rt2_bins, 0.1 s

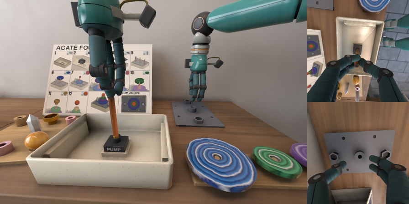R 612 -238 75, 1 0 -100, -98 21 -1, 54, tips 0 -36 145, 12 35 146, -12 35 146. L 425 32 156, 1 0 -100, -99 15 -1, 0, tips 0 10 145, 12 -2 144, -12 -11 147. Base. Head -9 21. Camera 195 -14 211, 93 -14 -35, -15 -99 0

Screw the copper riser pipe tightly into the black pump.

0 128 128 128 128 128 128 146 128 128 128 128 128 128 128 128 128 127 129 128 129 128 84 255 128 128 128 128 128 128 128 128 128 128 128 128 128 128
